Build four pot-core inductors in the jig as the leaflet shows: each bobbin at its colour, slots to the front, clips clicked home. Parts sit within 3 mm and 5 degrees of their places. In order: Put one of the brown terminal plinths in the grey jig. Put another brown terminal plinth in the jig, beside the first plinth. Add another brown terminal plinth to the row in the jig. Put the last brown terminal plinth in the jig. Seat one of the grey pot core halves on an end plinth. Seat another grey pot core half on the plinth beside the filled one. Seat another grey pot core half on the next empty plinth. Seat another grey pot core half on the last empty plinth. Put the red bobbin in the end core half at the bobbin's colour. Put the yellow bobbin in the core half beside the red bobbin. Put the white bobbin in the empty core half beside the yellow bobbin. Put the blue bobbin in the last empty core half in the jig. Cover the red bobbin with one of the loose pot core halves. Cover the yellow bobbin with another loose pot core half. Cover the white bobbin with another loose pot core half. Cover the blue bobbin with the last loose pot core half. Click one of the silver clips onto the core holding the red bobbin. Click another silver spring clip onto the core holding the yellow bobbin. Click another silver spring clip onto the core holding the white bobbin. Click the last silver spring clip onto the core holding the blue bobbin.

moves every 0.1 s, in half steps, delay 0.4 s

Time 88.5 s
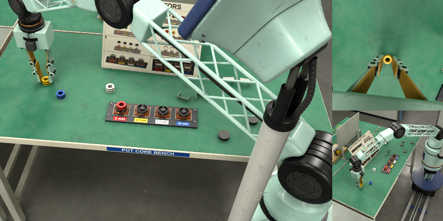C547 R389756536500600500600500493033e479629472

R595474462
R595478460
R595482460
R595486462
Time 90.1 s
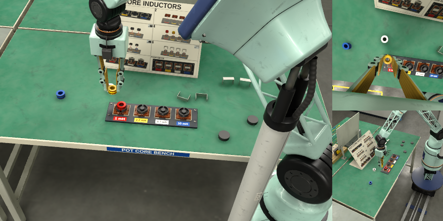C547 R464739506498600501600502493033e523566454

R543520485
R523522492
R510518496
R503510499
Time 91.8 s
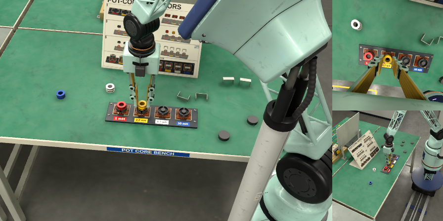C547 R489748496501600499600499493033e531561454

R500502500
hold
hold
R500502500500500500516
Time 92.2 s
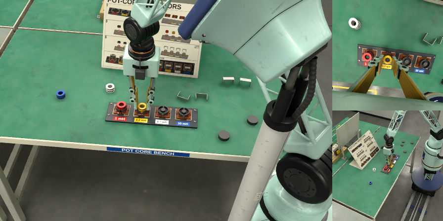C547 R489751496500600500600500493033e530563455

hold
hold
hold
hold
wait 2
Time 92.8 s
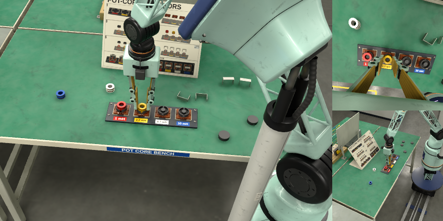C547 R489751496500600500600500493033e530563456

hold
R500486500
R497474503
R479466520
R458470539500500500500
R441480556
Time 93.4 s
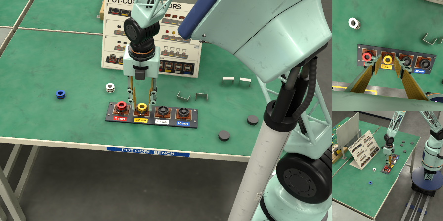C547 R489751496500600500600500493049e529563456

R431490565
R426498572
R427502570
R430508569
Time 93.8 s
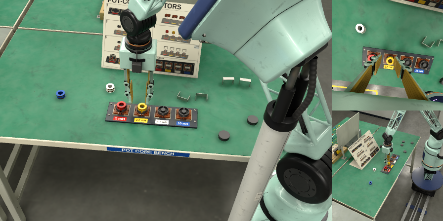C547 R485745500500600500600500493049e531562454

R434512564
R442518554
R453522542
R470528527505500504500
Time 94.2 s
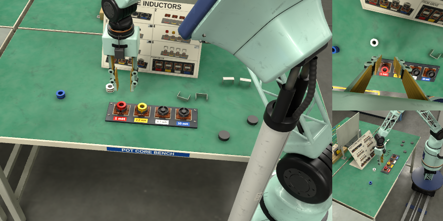C547 R470743514501600499600499493049e524570461

R486528514
R496520505
R500512500
hold
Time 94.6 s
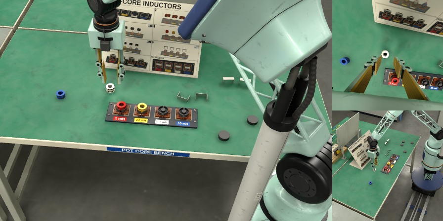C547 R457747526502600498600498493049e516580468

hold
R500500500
hold
hold
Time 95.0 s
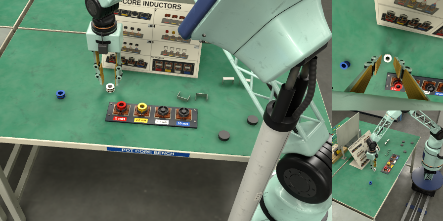C547 R456751528500600500600500493049e514583470

R500514500
R500528500
R499528502
R499516502
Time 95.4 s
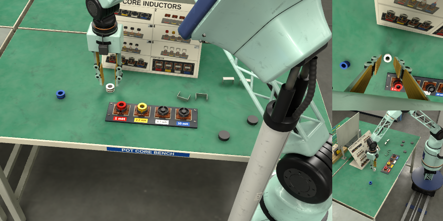C547 R456751528500600500600500493049e515582469

R500506500
hold
hold
R500500500500500500471
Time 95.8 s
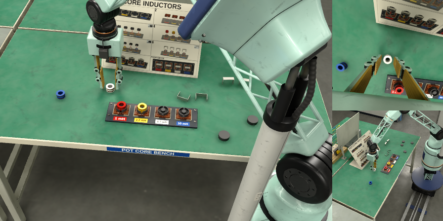C547 R455756528500600500600500493049e513585471

hold
hold
hold
hold
hold
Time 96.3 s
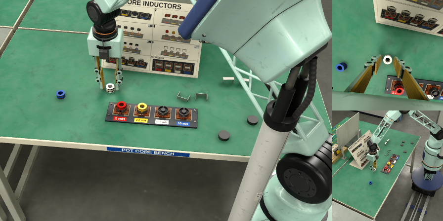C547 R456756528500600500600500493049e513585471

hold
hold
R503484499
R509466495
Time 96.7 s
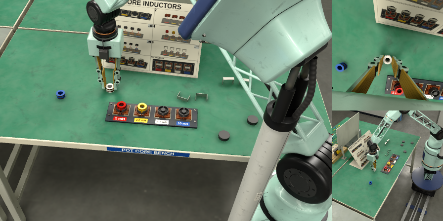C547 R455756528500600500600500493033e513585471

R528446483
R549440468
R572446455
R583460449
R588474447
